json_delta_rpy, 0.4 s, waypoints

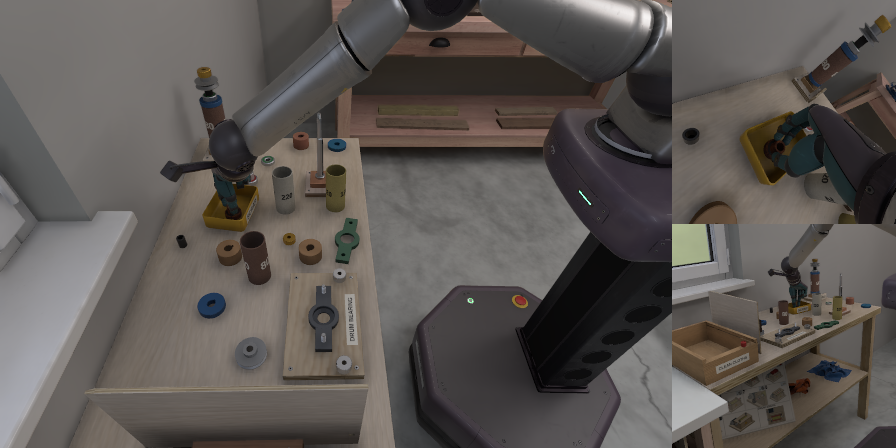R 728 -102 37, 0 0 -100, 44 -90 0, 17, tips 16 28 124, 26 60 126, 7 61 126, -10 43 56, -22 42 51. Base. Camera 506 493 572, 0 -71 -70, -100 -1 2

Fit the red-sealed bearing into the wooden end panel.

{"arm": {"position": {"x": -3.0, "y": -21.1, "z": 40.2}, "rotation": {"roll": -0.1, "pitch": 0.0, "yaw": 5.7}, "grip": 0.31, "thumb": {"thumb_x": -1.0, "thumb_y": -3.7, "thumb_z": 0.0}, "index": {"index_x": -1.6, "index_y": 9.2, "index_z": -0.2}, "middle": {"middle_x": -1.0, "middle_y": 8.4, "middle_z": -0.4}, "ring": {"ring_x": 0.0, "ring_y": -1.8, "ring_z": 7.1}, "little": {"little_x": 0.4, "little_y": -2.1, "little_z": 6.2}}, "base": {"forward": 0.1, "left": -0.1, "turn_left": 0.0}}
